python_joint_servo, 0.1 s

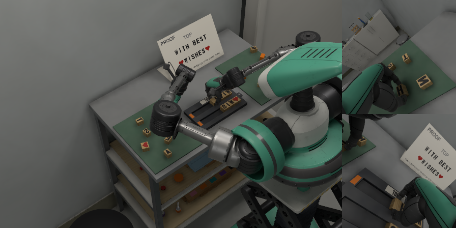R joints 89 31 -91 115 44 -85 86, 479 -5 881, -1 0 -100, 100 1 -1, 13, tips 15 27 124, 15 64 125, 7 45 62, -11 43 56, -22 42 51. L joints 108 31 -112 90 78 -104 146, 534 210 880, 0 0 -100, 0 -100 0, 12, tips 15 -28 124, 15 -66 125, 7 -43 68, -10 -40 61, -21 -39 55. Torso joints 219. Base. Camera -522 901 2315, 55 -38 -75, -61 -79 -5
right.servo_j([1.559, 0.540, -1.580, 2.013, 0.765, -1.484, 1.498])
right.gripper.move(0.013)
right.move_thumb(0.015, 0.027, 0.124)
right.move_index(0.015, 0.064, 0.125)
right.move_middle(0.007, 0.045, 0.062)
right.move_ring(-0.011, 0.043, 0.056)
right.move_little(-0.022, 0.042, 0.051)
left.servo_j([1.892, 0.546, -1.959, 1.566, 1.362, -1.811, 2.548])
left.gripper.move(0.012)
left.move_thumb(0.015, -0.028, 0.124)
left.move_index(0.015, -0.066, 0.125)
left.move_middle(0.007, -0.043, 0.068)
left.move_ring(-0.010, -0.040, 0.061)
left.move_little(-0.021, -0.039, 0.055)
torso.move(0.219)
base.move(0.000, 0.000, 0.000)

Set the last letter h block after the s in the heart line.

right.servo_j([1.558, 0.540, -1.580, 2.012, 0.764, -1.483, 1.498])
right.gripper.move(0.000)
right.move_thumb(0.015, 0.035, 0.122)
right.move_index(0.016, 0.057, 0.123)
right.move_ring(-0.011, 0.043, 0.055)
right.move_little(-0.021, 0.042, 0.051)
left.servo_j([1.895, 0.547, -1.956, 1.567, 1.363, -1.815, 2.545])
left.gripper.move(0.000)
left.move_thumb(0.016, -0.043, 0.120)
left.move_index(0.017, -0.052, 0.121)
left.move_middle(0.007, -0.043, 0.066)
left.move_ring(-0.010, -0.040, 0.058)
left.move_little(-0.021, -0.040, 0.053)
